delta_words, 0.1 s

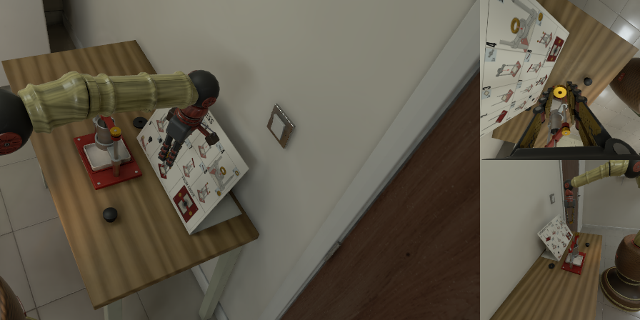R -2 911 760, -17 98 10, -51 0 -86, 28. Base. Camera 1944, 16 75 64, 98 -20 0

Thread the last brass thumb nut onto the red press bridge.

R left 33 up 15 away 37 ccw 9 close 9 B500500500
